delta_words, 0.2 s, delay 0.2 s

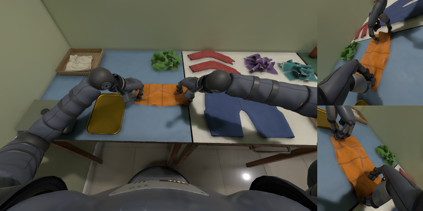R 125 500 374, -1 100 1, -49 -1 87, 54, tips 15 13 124, 23 82 125, 6 82 125, -10 40 63, -21 39 57. L -98 497 359, 0 100 0, -71 0 -70, 0, tips 15 -41 125, 23 -48 125, 6 -50 126, -11 -43 56, -22 -42 51. Base. Head 0 57. Camera 516, 0 84 54, 100 0 0

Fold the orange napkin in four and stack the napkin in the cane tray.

R up 4 close 2t500499500i500500500m500499500r500500500l500500500 L up 1t500502499i501492501m500494499r500500503l500500503 B500500500
